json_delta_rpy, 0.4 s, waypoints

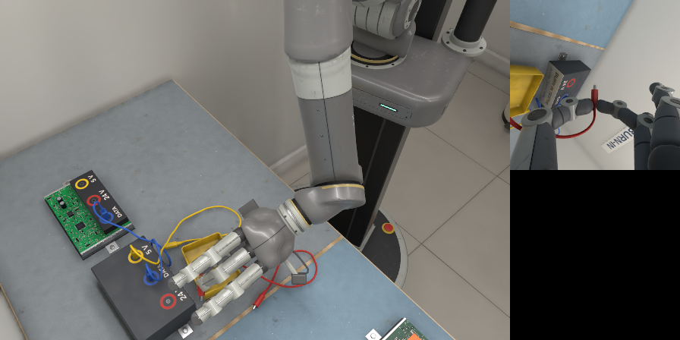R 613 -33 997, 78 -46 -42, 58 28 77, 4, tips 0 -15 159, 30 101 173, 0 12 161, -30 101 173. Camera 848 218 1701, -54 -34 -77, -54 84 1

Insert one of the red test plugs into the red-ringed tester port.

{"arm": {"position": {"x": 16.8, "y": -34.8, "z": -5.7}, "rotation": {"roll": -18.7, "pitch": 17.7, "yaw": 14.5}, "grip": 0.00, "thumb": {"thumb_x": 0.0, "thumb_y": 21.5, "thumb_z": -14.5}, "index": {"index_x": 0.0, "index_y": -3.0, "index_z": 1.5}, "middle": {"middle_x": 0.0, "middle_y": -32.5, "middle_z": -24.5}, "ring": {"ring_x": 0.0, "ring_y": -2.9, "ring_z": 1.4}}}
